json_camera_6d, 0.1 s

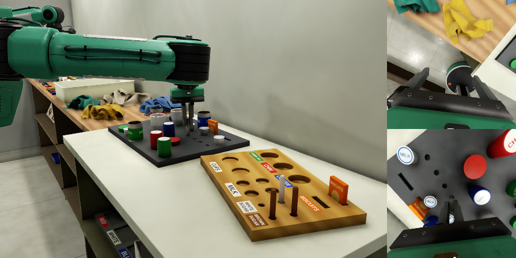R -20 -25 1198, 3 96 28, -98 8 -20, 10. L -561 -258 1427, 2 96 28, 79 15 -60, 110. Base. Camera 378, -2 -96 -28
{"right": {"position": [-0.020, -0.025, 1.198], "rotation": [0.213, 0.268, -0.940, -0.977, 0.085, -0.197], "gripper": 0.010}, "left": {"position": [-0.561, -0.258, 1.427], "rotation": [0.616, -0.231, 0.753, 0.788, 0.154, -0.597], "gripper": 0.110}, "base": [0.000, 0.000, 0.000]}

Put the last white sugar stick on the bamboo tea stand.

{"right": {"position": [-0.020, -0.031, 1.196], "rotation": [0.213, 0.269, -0.939, -0.977, 0.085, -0.197], "gripper": 0.007}, "left": {"position": [-0.561, -0.258, 1.427], "rotation": [0.616, -0.232, 0.753, 0.788, 0.154, -0.597], "gripper": 0.110}, "base": [0.000, 0.000, 0.000]}
